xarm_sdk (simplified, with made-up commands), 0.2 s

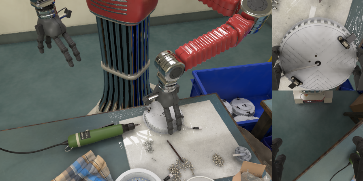R 468 50 202, 0 0 -100, 0 100 0, 126, tips 18 -74 147, 18 74 147, -18 74 147, -18 -74 147. L 380 440 17, 0 0 -100, -50 -87 0, 126, tips 19 75 146, 18 -75 146, -18 -75 146, -18 76 145. Camera 886 647 689, -59 -38 -71, -54 84 -1
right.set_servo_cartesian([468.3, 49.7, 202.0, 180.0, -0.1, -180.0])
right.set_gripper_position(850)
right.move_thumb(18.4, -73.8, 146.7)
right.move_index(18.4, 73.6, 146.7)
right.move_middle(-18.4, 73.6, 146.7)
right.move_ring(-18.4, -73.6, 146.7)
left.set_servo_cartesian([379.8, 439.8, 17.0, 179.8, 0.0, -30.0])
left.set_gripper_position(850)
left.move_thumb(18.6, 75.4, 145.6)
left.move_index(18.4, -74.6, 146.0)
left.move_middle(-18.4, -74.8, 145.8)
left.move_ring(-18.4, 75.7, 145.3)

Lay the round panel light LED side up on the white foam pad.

right.set_servo_cartesian([468.3, 49.8, 202.0, 180.0, -0.1, -179.9])
left.set_servo_cartesian([379.7, 439.7, 16.4, 179.8, 0.1, -30.0])
left.set_gripper_position(798)
left.move_thumb(18.5, 51.3, 151.4)
left.move_index(18.4, -34.5, 152.6)
left.move_middle(-18.4, -34.7, 152.4)
left.move_ring(-18.4, 35.3, 153.0)
